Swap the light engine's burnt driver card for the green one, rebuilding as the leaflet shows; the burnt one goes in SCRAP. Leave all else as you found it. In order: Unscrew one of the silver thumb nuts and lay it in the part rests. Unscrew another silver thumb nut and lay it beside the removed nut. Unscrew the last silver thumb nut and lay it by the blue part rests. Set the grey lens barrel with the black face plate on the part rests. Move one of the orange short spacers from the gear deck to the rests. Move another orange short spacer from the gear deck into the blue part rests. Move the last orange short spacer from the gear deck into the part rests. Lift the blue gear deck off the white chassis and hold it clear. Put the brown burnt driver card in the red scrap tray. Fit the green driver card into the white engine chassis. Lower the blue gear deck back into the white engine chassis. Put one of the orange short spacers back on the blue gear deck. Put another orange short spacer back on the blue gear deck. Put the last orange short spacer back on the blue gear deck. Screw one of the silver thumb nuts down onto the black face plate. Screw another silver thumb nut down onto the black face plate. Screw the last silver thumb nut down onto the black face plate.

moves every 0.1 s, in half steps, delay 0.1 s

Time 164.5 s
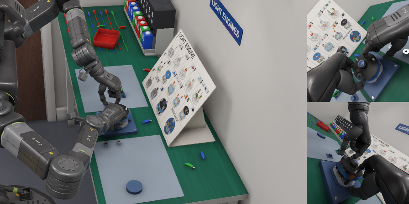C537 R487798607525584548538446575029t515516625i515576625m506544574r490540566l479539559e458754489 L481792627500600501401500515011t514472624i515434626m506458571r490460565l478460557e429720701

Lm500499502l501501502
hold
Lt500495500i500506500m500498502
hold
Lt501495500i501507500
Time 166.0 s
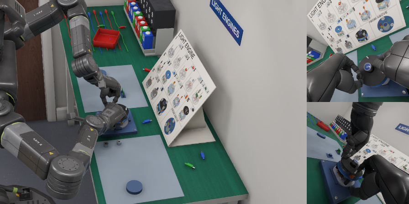C537 R487798607525584548538446575029t515516625i515577625m506544574r490540566l479539559e458754489 L481793627500600500422500437005t513468624i516440625m507456568r490460561l479460555e438717684

L498498501500386500500e532518421
L498498501500388500500t505489497m500500497r500499497l500499498
L498498501500388500500e528544451
L498500501501410502500m500500497l500499498e527562476
L498500501501450502500i502511496m500499498r499499499
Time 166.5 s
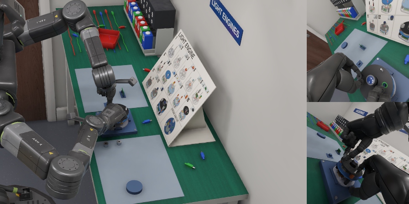C537 R487798607525584548538446575029t515516625i515577626m506544574r490540566l479539559e458754490 L480793626501600500507500400005t514467624i515440626m507456565r491459557l479460552e445722667

hold
L498498501
Lr500498499l500499500
Lt502492498i501508498r500499500
Lt500497499i500503499
L500498500500506500500t500501500i500499500r500501500l500501500
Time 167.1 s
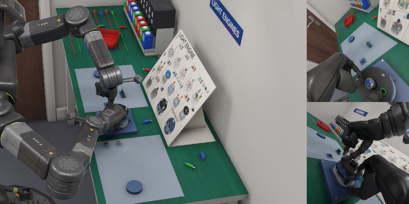C537 R487798607525584548538446575029t515516625i515577626m506544574r490540566l479539559e458754490 L480793626500600500520500402005t515467624i516439626m507455563r490458556l478458551e447728666

Re503500503 L500498500499542498500t500502500i500499500r500501500e485454500
L499498502500584500500t501502500i500499500e472428510
L497496503500608500500t500503500i500499499
L497498503500614500500t500503500i500498499
L497500503500614500500t500502500i500497500m500500501r500500501l501500501
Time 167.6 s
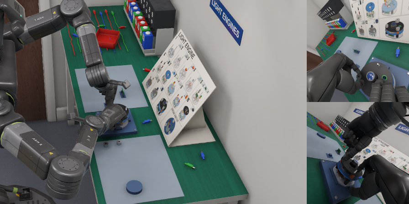C537 R487798607525584548538446575029t515516625i515577626m506544574r490540566l479539559e458754490 L481793626500600500464500407010t514470624i516437625m507455563r490459556l478459551e443718668

Ri501494499 L499498502500614500500m500499503r500502502l501501502
L498496501500612500500m500501507r500501506l501501505
L498496501500614500500m500501504r500501504
L496498501500614500500i499500500m500502506r500500503e451520601
L499498502498606501500m499501505r500500502l500500502
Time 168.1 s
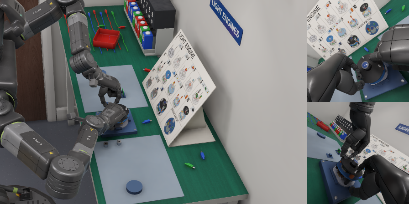C537 R487798607525584548538446575029t515516625i515577625m506544574r490540566l479539559e458754490 L481793626500600501402500478012t514472624i516434626m507456568r490460561l479460556e435718690

L499498502498568499500m499500505r500500502
L501496502498528499500m500500502r500500502l500500502
Ri500495500 Lm500500501r500500502
Lm500500501r500500502l500500502
hold
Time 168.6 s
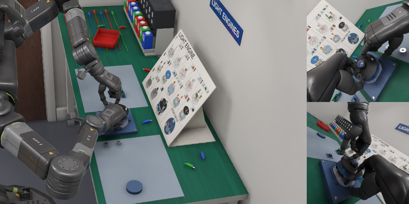C537 R487798607525584548538446575029t515516625i515577625m506544574r490540566l479539559e458754489 L481792626501600500402501519012t514472624i515434626m506457573r490460564l478460558e428722702

L499500502t501496500i501506500r500500501l501501501
hold
Li501506500
Li500504500
Lt500497499i500505498
Ri501494499 Lt501493498i501509497m500500497r500499498l500499498
L498500501501476502500t501489497i502511496r500500497l501500497
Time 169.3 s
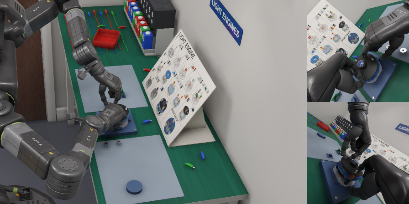C537 R487798607524584548538446575029t515516625i515577625m506544574r490540566l479539559e458754489 L481793626500600500402500518006t515469624i515439626m506457574r490460566l479461560e428722703

L498500501501434502500t501490497m500500497r500500497l501500497e531480446
L498498501500400500500t501490497i502511496m500500497r500500497l501500497
Ri501494500 L498498501502386499500m500500497r500500497e549476399
L498498501502384499500m500500497r500500497l500500498
L498498501502384499500m500500497r500500497l500500498e541496401
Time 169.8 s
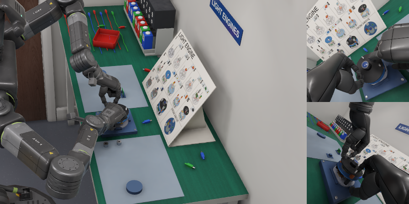C537 R487798607525584548538446575029t515516625i515577625m506544574r490540566l479539559e458754490 L481793627500600499407499463005t514468624i516441625m506456570r491460561l480461555e436718689

L498498501500386500500
L498498501500386500500m500500497r500499498l500499498
L498498501500386500500e526520429
L498498499500386500500t503489497i501510497m500500497r499499498e528546451
L498498499500408500500e527562476
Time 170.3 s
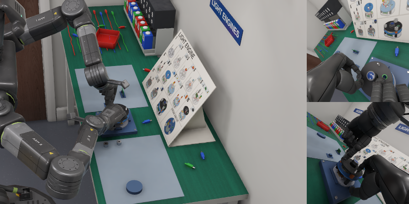C537 R487798607525584548538446575029t515516625i515577625m506544574r490540566l479539559e458754490 L481793627500600500480500402005t514468624i516441625m506456565r491460558l479460552e444721669

L498500501501450502500m500499498r499499499l500499499
Ri501493500 L499498502500484500500
hold
Lt503491497i502512496r500498499l500499499
Lt502493498i501509497r500499499
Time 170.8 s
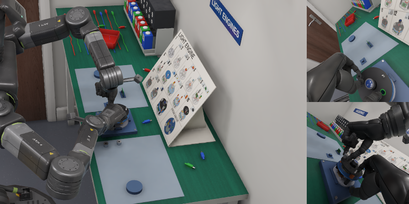C537 R487798607525584548538446575029t515516625i515577626m506544574r490540566l479539559e458754489 L480793626500600500522500402005t515467624i516440625m506455563r490459557l478459551e447728666

Lt500498499i500503499r500501500l500501500
L500498500500508500500t499500500i500499500r500501501l500501501
L500498500500544500500t500501500i500498500e485454500
L498498501500584500500t500502500i500498500e472430512
Ri501493499 L497496503500608500500t501503500i500498500
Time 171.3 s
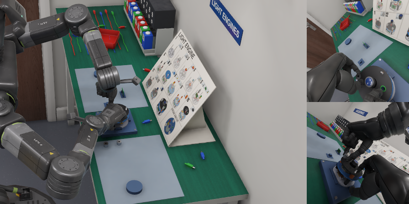C537 R487798607525584548538446575029t515516625i515577626m506544574r490540566l479539559e458754489 L481793626500600500503500400008t514469624i515437626m506455563r490459557l478459552e447726666

L497498503501612502500t500502500
L499498502498614501500i500498500m500500502r500500501l501500501
L499498502498614501500r500501504l501501504
Ri501494499 L496498501500614500500m500501507r500501503l501501503
L498496501500616500500t500501501m500501504r500501506e454506598
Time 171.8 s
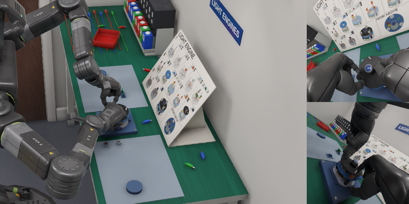C537 R487798607525584548538446575029t515516625i515576625m506544574r490540566l479539559e458754490 L481793627500600500419500441011t515471624i515435626m506455565r490459559l478460554e439718681

L498498501500616500500m500501507l501502503
L499498502499606498500m500500505r500500504
L497500503499568498500m500500505r500500502
L499498502498530499500r500500502l500500502
Ri500494500
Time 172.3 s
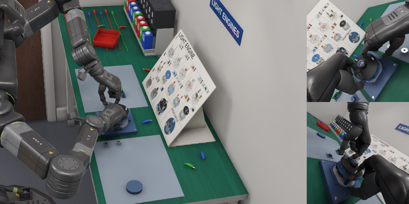C537 R487798607525584548538446575029t515516625i515576625m506544574r490540566l479539559e458754489 L480793627501600501402500518012t514472625i516435626m507457573r490460565l479462558e429722702

hold
Ll500499501
Lt501494500i500505500
hold
Lt500494500i500506500
Lt500499500i500503500
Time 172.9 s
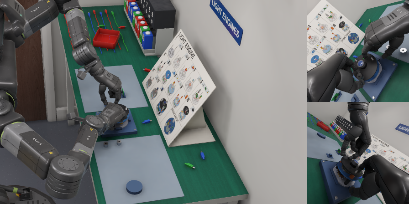C537 R487798607525584548538446575029t515516625i515577625m506544574r490540566l479539559e458754490 L481793626501600500402501518007t515469625i516438626m507457574r490460566l479461560e428723703

Lt501494498i501506498r500499499l500500499
L498500501t501490497i502510497m500500497r500500497l500500497
L498500501501476502500t501487496i502512496l501500497e512488476
L498500501501434502500m500500497r500500497
L498498499500400500500t502487496i502512496m500500497r500500497l501499498e545472415
Ri501495500 L498498499502388499500m500500497r500500497l501499498
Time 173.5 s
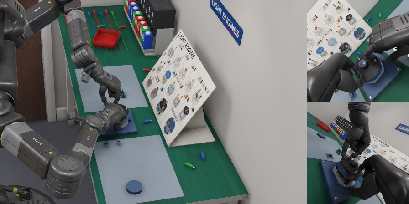C537 R487798607525584548538446575029t515516625i514577625m506544574r490540566l479539559e458754489 L481793626499600500400499490004t514467624i516440626m507456571r490460563l479461557e431721698

L498498501502384499500m500500497r500500497l500500498e546486398
Ri501495499 L498498501500384500500i501512496m500500497r500500497l500500498
L498498501500386500500
Ri501494499 L498500501500384500500t504488496m500500497r500499498l500499498e532520421
L498498501500384500500e525516425
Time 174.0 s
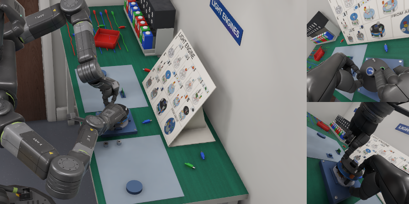C537 R487798607525584548538446575029t515516625i515577625m506544574r490540566l479539559e458754490 L481793626500600500453500412004t513467624i516440625m507456567r490460559l479460553e442719676

L498498501500384500500m500500497r500499498l500499498e528550453
L498498501500410500500e529566476
L499500502501450502500
Lt504488497m500499499r499499499l500499499
Ri501494500
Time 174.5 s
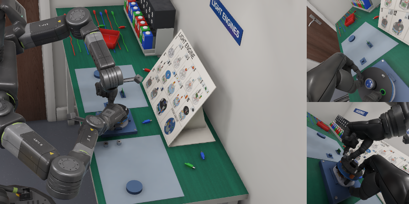C537 R487798607525584548538446575029t515516625i515577625m506544574r490540566l479539559e458754490 L481793626500600501522501403004t514467624i516440625m507456563r490459557l478459551e448729666

hold
Lt503491497i501509497r500499500
Lt501497499i501503499
L498498501498508501500t500501500i500499500r500501500
Ri501493500 L498498501498544499500t500501500i500499500r500501500e486454502
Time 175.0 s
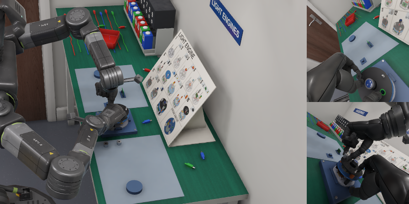C537 R487798607525584548538446575029t515516625i515577625m506544574r490540566l479539559e458754490 L481793626500600501522501402006t514468624i516439626m507455563r490458556l478458551e448729666

L499498502499584498500t500502500i500499500e474432511
L499496502500608500500t500503500i500499500
L497498503501616502500t500504500i500497500
L499498502500614500500t500502500
L498498501499614498500t500501500m500502503r500500503l501502502
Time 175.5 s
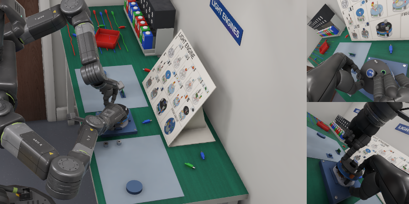C537 R487798607525584548538446575029t515516625i515577626m506544574r490540566l479539559e458754490 L481793626500600500447500415011t514472624i516435626m507455563r490459556l478458551e442719673

L498498501500614500500m500502507r500501503l500501502
L496498501500614500500t501500500m499501509r500501507l501502506e455510600
Ri500494499 L499498502500614500500l500501503
L499498502500606500500l501502503e451520586
L499498502498570499500m500500502r500500502l501501503
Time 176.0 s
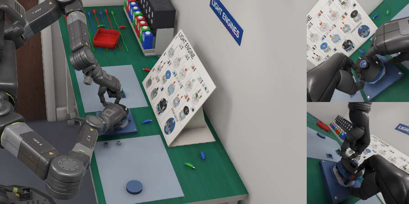C537 R487798607525584548538446575029t515516625i515577626m506544574r490540566l479539559e458754489 L481793626500600501400500497012t515472624i516434626m506457572r490460563l478460556e433720696

Ri501494499 L499498502498530499500m500500502r500500502
Lr500500502l500500502
L500498500m500499501l500500501
Ll500500501
Lt500495500i500506500
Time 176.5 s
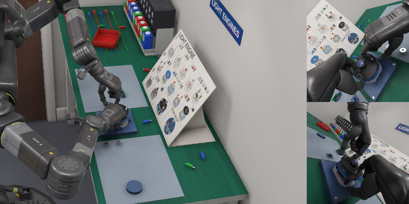C537 R487798607525584548538446575029t515516625i515577625m506544574r490540566l479539559e458754489 L481793626501600500402501519012t515472624i516434626m506457574r490460566l479461559e428723703

hold
Li500507499
Lt500501500i500505500
Lt500496499i501506498
L498498501t501491498i502509497m500500497r500499498l500499498
Ri501494500 L498498501501476502500t501488496i502512495r500500497l501500497
L498498501501434502500m500500497l501500497e531482448
